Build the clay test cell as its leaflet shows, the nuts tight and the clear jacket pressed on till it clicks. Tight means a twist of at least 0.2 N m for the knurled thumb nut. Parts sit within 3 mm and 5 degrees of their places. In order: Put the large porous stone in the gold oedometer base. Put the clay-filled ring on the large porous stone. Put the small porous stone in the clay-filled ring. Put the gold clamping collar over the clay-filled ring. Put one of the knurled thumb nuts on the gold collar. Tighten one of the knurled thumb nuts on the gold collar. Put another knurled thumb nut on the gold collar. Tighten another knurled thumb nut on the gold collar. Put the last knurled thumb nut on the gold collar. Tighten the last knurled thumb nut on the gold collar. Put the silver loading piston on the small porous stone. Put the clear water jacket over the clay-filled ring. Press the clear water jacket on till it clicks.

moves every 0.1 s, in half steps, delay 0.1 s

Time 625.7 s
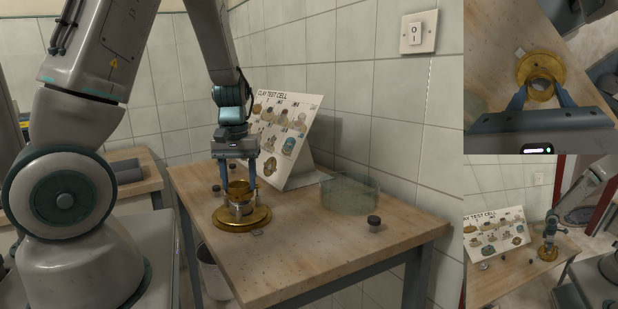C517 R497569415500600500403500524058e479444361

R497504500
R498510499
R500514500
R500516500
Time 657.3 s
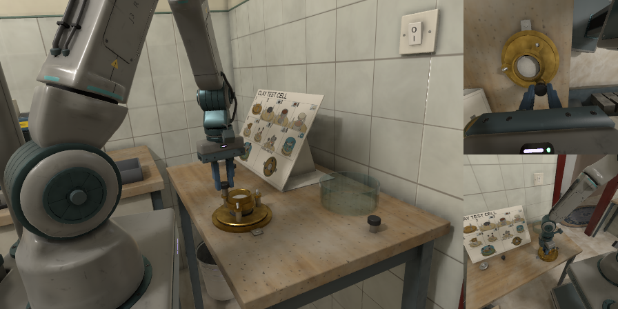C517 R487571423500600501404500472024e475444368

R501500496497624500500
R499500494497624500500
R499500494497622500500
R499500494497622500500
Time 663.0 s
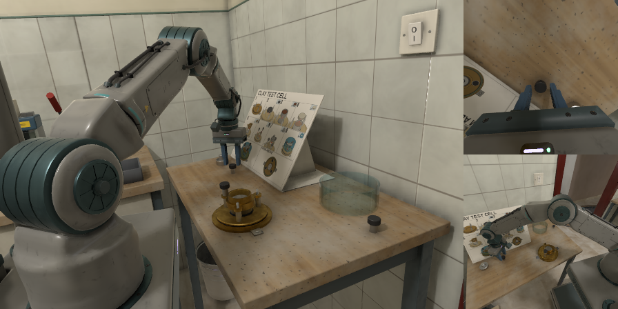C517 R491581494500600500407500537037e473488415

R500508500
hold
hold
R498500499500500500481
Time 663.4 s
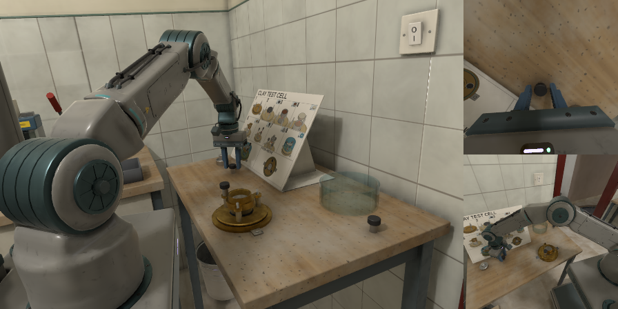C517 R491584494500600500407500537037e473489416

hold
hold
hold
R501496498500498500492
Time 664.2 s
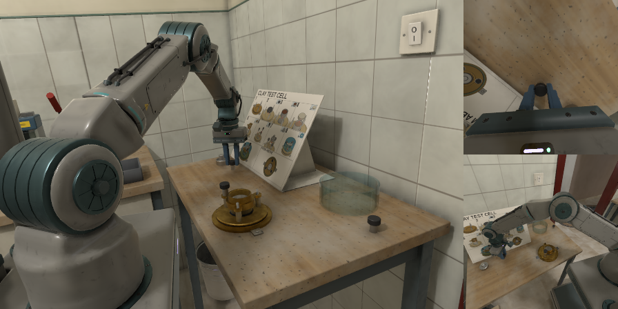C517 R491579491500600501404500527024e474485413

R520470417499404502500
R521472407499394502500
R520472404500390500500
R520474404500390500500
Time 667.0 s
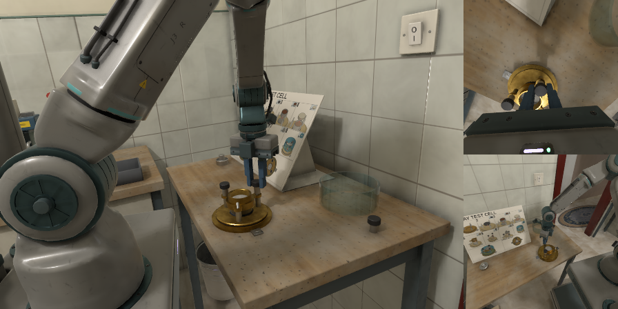C517 R508570420500600501583500445024e501454353

R500506500497616500500
R500506500498620499500
R501506498498622499500
R501506498498622499500
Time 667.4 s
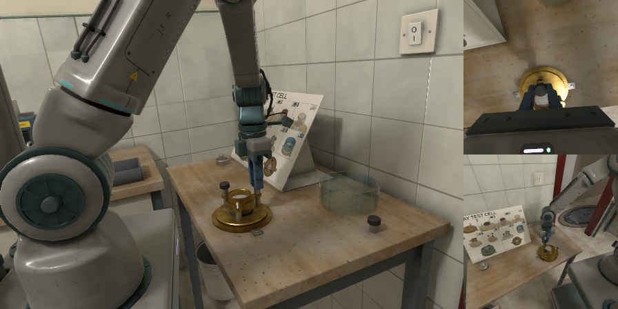C517 R508570420500600501517500401024e494451358

R501506498498622499500
R501506498498622499500
R501506498498622499500
R501506498497622500500
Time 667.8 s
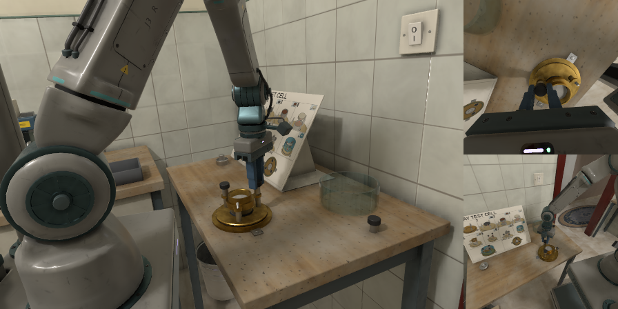C517 R508571420500600501435501424024e487448363

R500504497497622500500
R500504497498622499500
R500504497498622499500
R500504497497620500500
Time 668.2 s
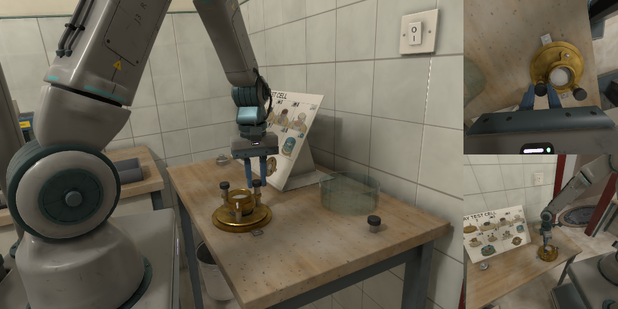C517 R508571420500600501400500500024e481447367

R500504497497620500500
R501504496498622499500
R501504496498622499500
R500504497498622499500
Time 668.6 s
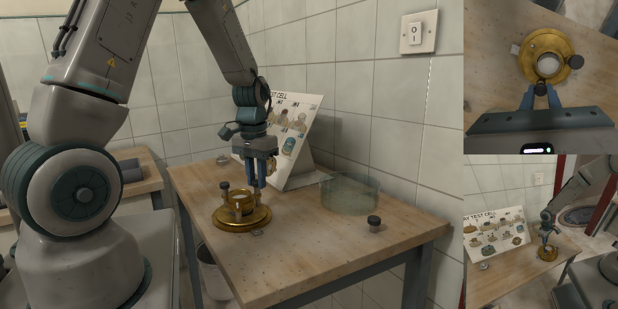C517 R508571420500600501428500569024e475446372

R500504497498622499500
R500504497497622500500
R500504497497622500500
R500504497498622499500
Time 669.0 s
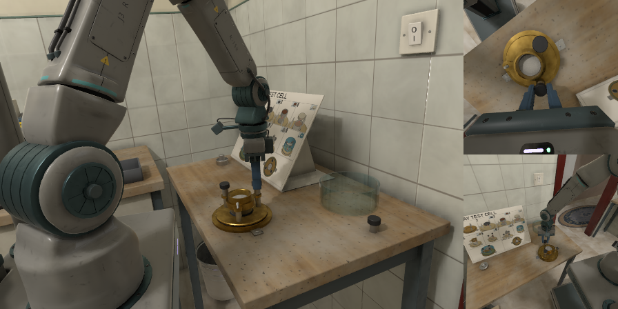C517 R508571420500600501517499599024e470446376

R500504497498622499500
R500504497498622499500
R500502497498622499500e465510531
R501502498498620499500
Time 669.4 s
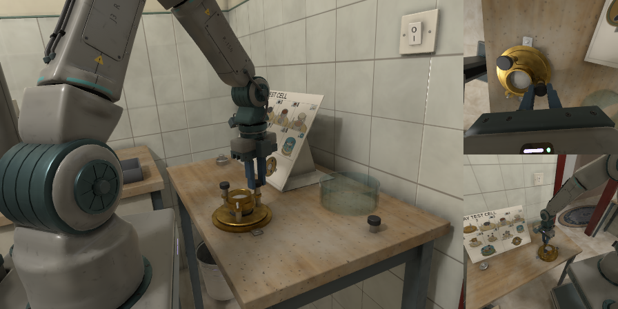C517 R508571420500600501586499550024e464447380

R501502498498620499500
R501502498498622499500
R501502498498622499500
R501502498498614499500
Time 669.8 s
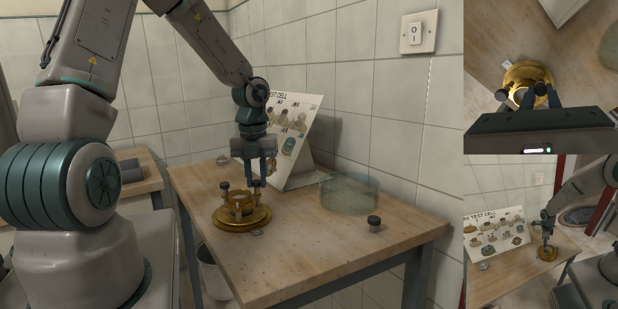C517 R508571420500600500597500477024e457449386

R501502498498574499500
hold
hold
hold
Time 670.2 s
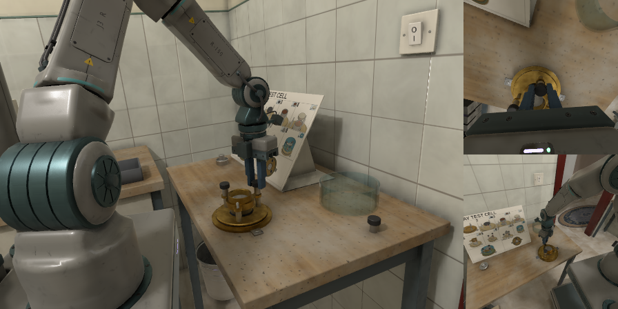C517 R508571420500600500572500430024e453450389

R501502498500502500510
R501502498500502500509
R501500498498500499500
hold
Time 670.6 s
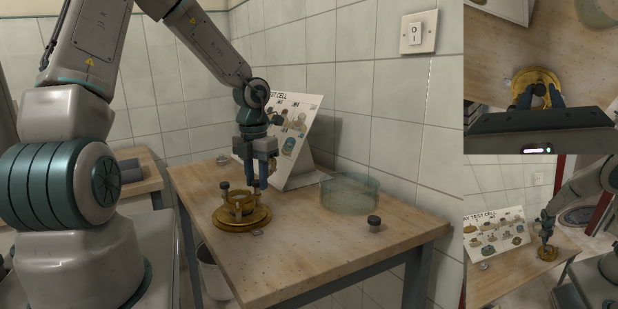C517 R508571419500600501571501430033e453451389

R500500500500474500500
R502500501500428500500
R500500500500394500500
R500500500499382502500
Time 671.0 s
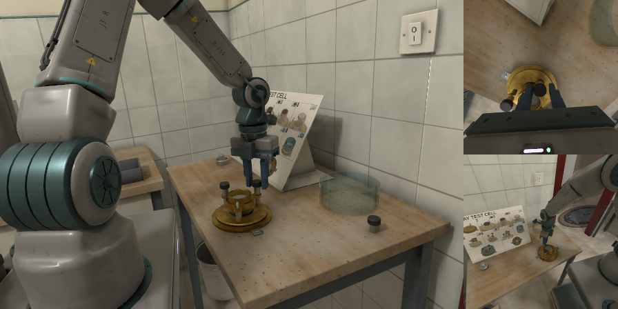C517 R508571420501600500590500457033e455450388

R500500500500382503500
R500500500502382501500
R500500497502382501500
R498500499500380500500
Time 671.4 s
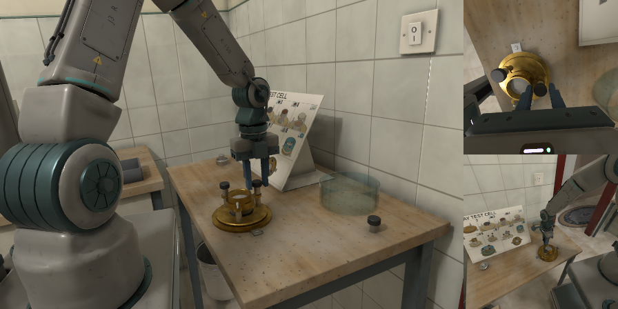C517 R508571420500600500591500541033e461448383

R500500500500380500500
R500498500499382502500
R500498500500382503500
R500500500500382503500
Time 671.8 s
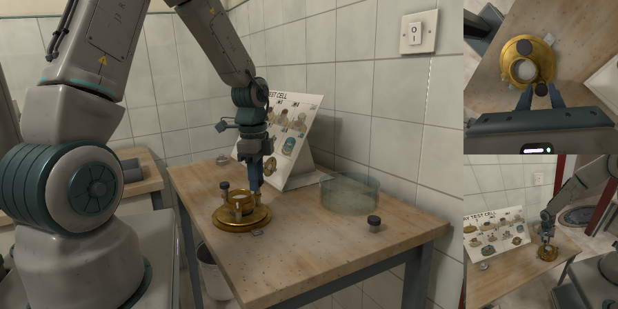C517 R508571420500600500528500596033e467446378

R500502500502382501500
R500500500500382500500
R500500500500382500500
R500500500502382501500
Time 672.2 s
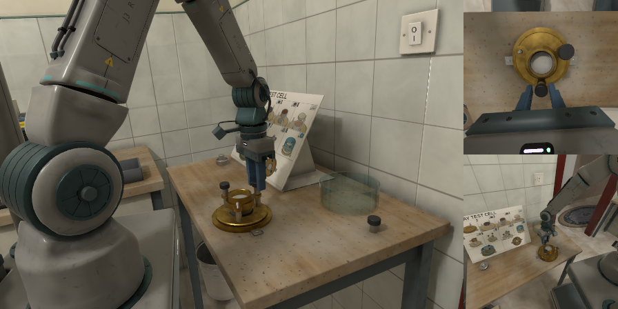C517 R508571420500600500446500584033e473446374

R500500500500380503500
R500500500500380500500
R500500500500382500500
R498500499500382500500
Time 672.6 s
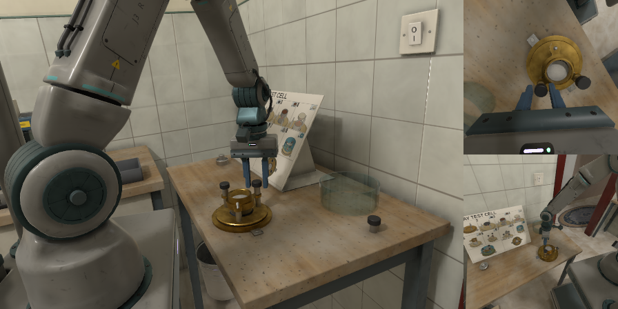C517 R508571420500600500401500513033e479447369

R501500498502382501500e524504483
R500500500500382503500
R500500500500382500500
R500500500500380500500
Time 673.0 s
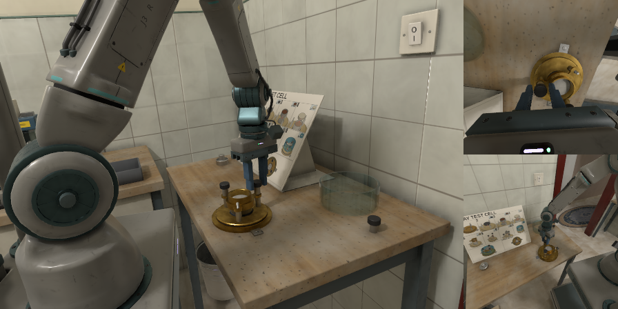C517 R508571420500600500426500433033e484447365

R498500499502380501500
R500500500502382501500
R500500500500382500500
R500500500500382500500
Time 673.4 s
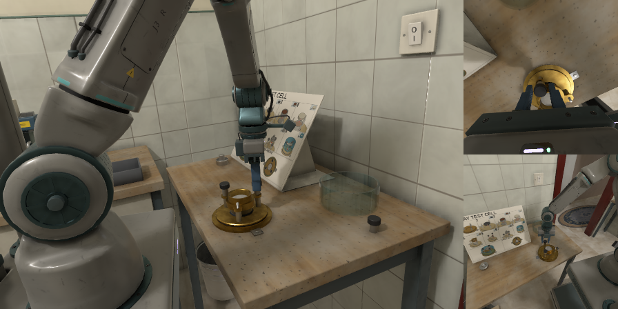C517 R508571420500600500503500400033e491450360

R500500500502382501500
R500500500502382501500
R500500500500406500500
R500500500500452500500
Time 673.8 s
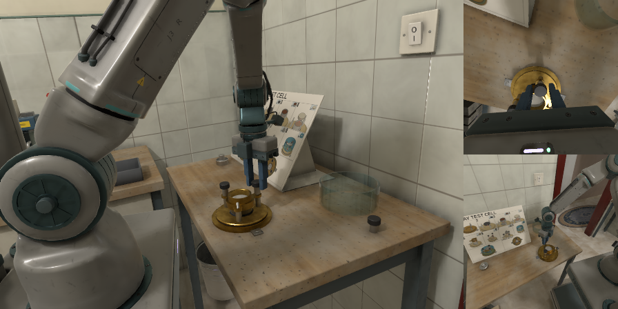C517 R508571420500600500577500436033e499453355

hold
hold
hold
R500500500500500500485
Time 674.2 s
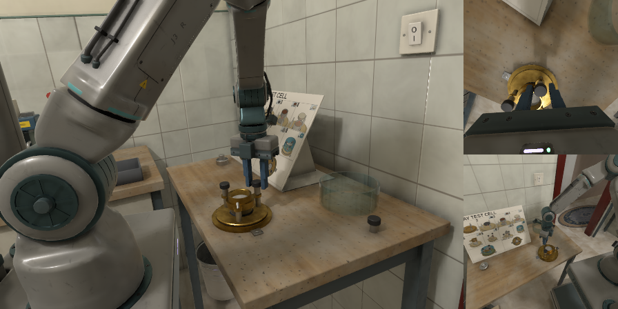C517 R508571420500600500584500445033e501454354

hold
hold
hold
R500500500500526500492
R500500500500572500500
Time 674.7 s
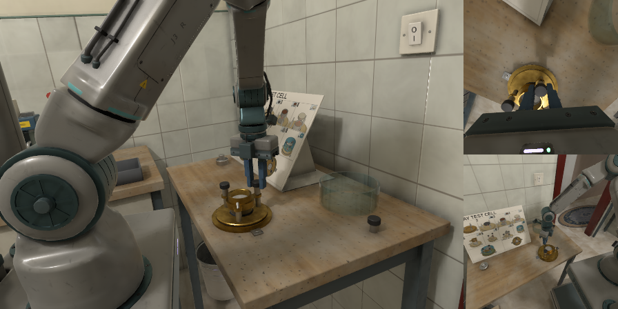C517 R508571420500600500584500446024e501454354

R500500500500606500500
R500500500500618500500
R500500500498620499500
R501500498498620499500
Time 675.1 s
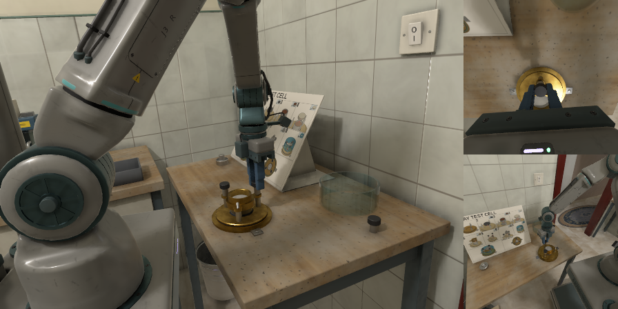C517 R508571420500600500533500406024e495451358

R501500498498618499500
R501500498498618499500
R501500498498620499500
R500500497498620499500
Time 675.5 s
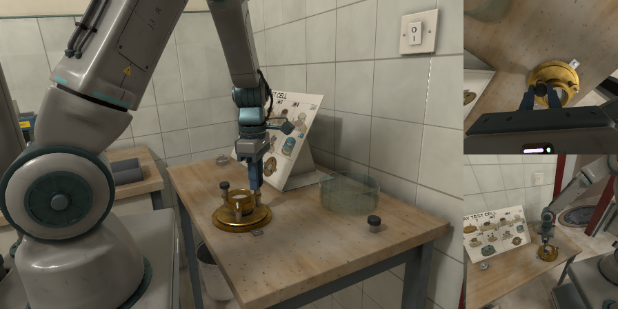C517 R508571420500600501450501414024e488448363

R500500497498618499500
R500500497497618500500
R500500497497618500500
R500500497497618500500
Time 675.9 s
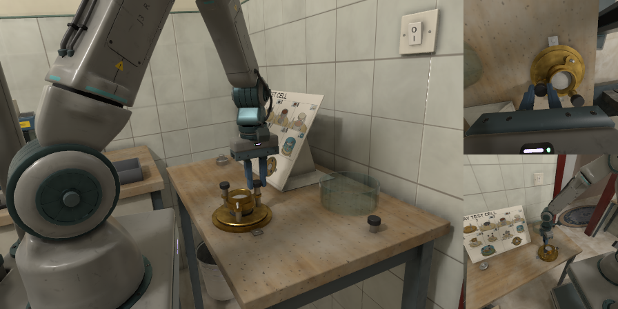C517 R508571420500600501402500482024e482447367

R500500497497620500500
R500500497498620499500
R500500497498618499500
R500500497498618499500
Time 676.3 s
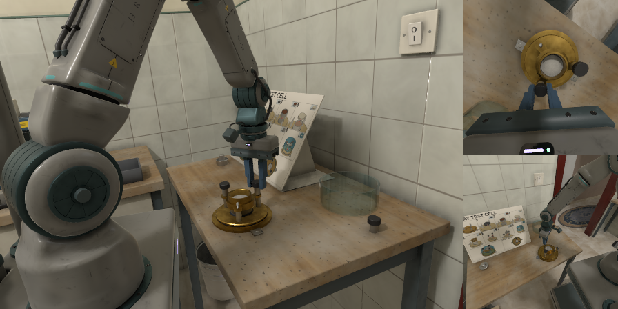C517 R508571420500600501423500564024e476446372

R500498497498618499500
R500498497498618499500
R500498497498620499500
R500498497498620499500
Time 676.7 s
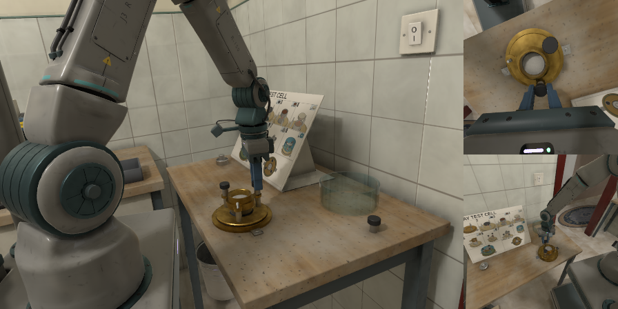C517 R508571420500600501498499600024e470446376

R500498497498618499500
R501498498498618499500
R501498498498618499500e466508529
R501498498498618499500
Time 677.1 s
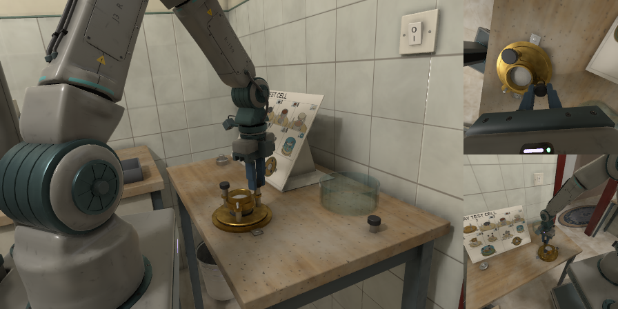C517 R508571420500600501575499566024e465447380

R501498498498620499500
R501498498500620500500
R501498498500618500500
R501498498498618499500
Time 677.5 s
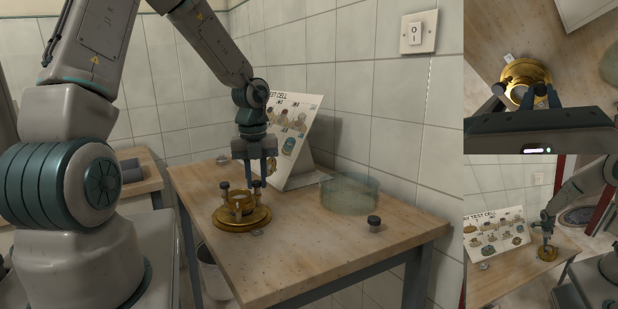C517 R508571420500600500599500486024e458449386

R501498498498594499500
R501498498498548499500
hold
hold
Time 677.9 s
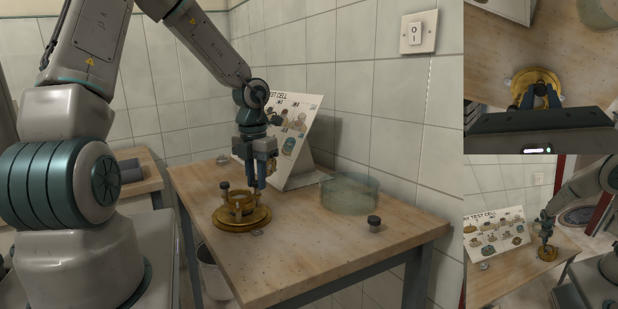C517 R508571420500600500571500430024e453451390

R501498498500498500510
R502498497500498500509
R501498498
hold
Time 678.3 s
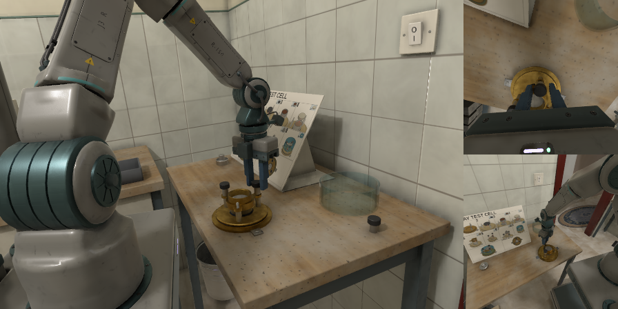C517 R508571420500600501571501430034e453450390

R499500502498492499500
R500500500500452500500
R500500500500408500500
R500500497500386500500
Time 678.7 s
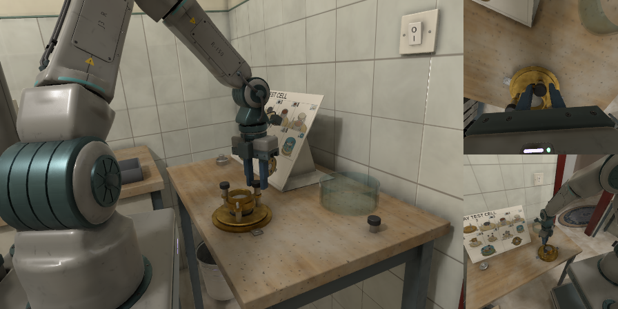C517 R508571420500600500580500440033e454450389

R498500499500382500500
R500500500499380502500
R501500498500380503500
R500500500502382501500
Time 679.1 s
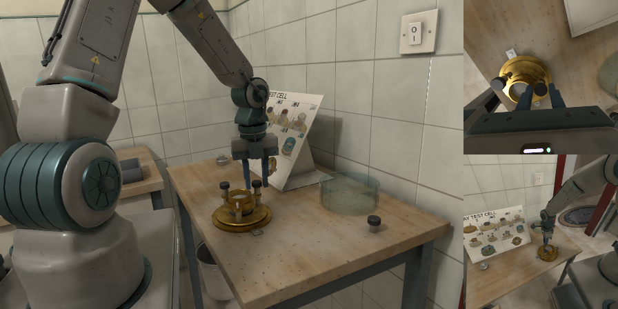C517 R508571420500600500598500520033e460448384

R498500499502382501500
R500500500500382500500
R502498501500382500500
R500498500499382502500
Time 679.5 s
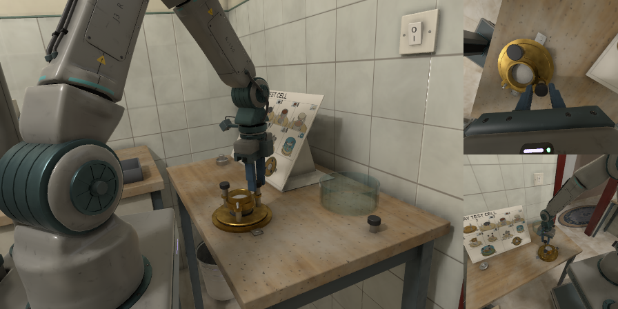C517 R508571420500600500548500588033e467446379

R498500499499380502500
R500502500500380503500
R500500500502382501500
R501500498502382501500
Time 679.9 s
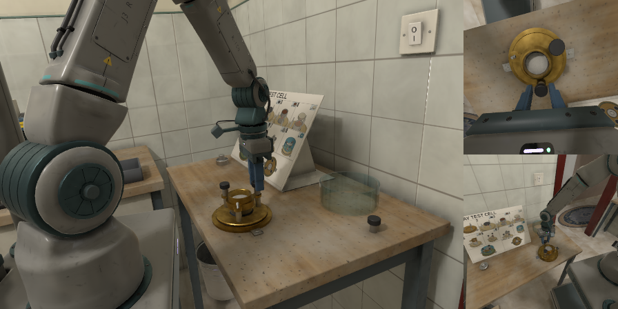C517 R508571420500600500464500593033e473446374

R498500499500382500500
R500500500500382500500
R500500500500382500500
R500500500499382502500e524504483
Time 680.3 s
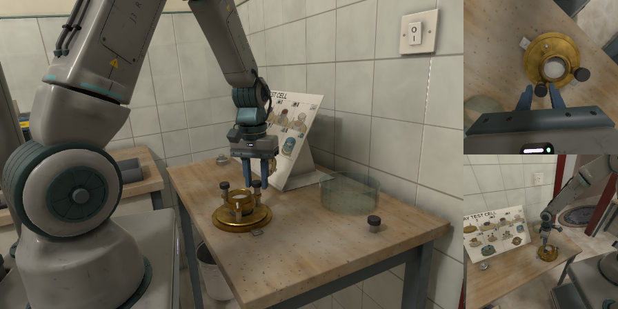C517 R508571420500600500410500544033e478446370

R500500500499380502500
R500500500502380501500
R501500498502382501500
R498500499502382501500
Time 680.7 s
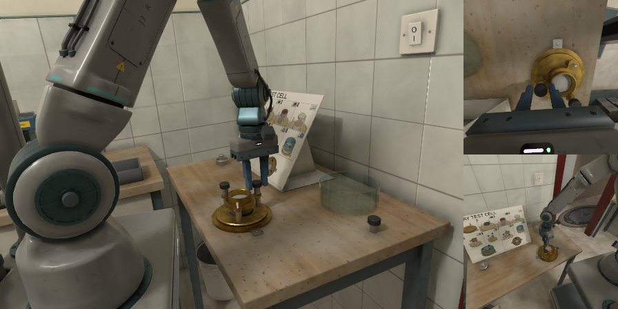C517 R508571420500600500413500450033e484447366

R499500502500382500500
R500500500500382500500
R500500500500382500500
R500500500502380501500
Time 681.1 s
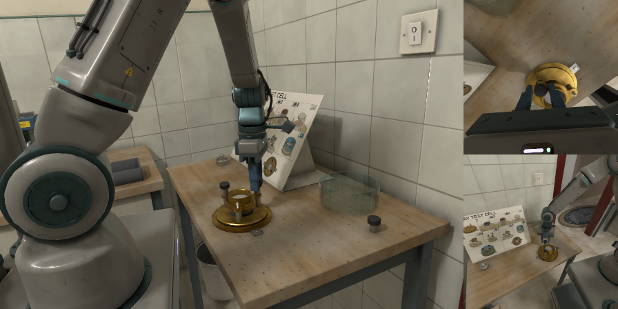C517 R508571420500600500481500402033e491449361

R498500499500380503500
R500500500502382501500e533518478
R500500500500390500500
R500500500500430500500
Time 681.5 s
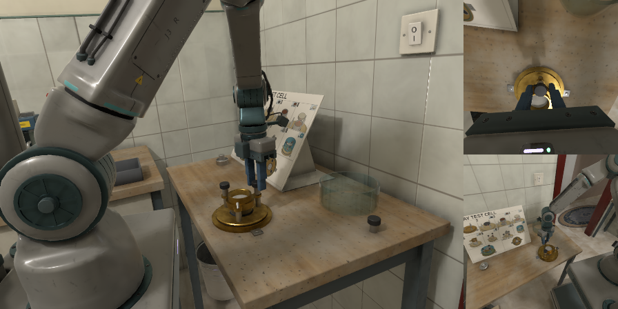C517 R508571420500600500563500422033e498453356

R501500498500474500500
hold
R497500500500500500500
R500500500500500500485
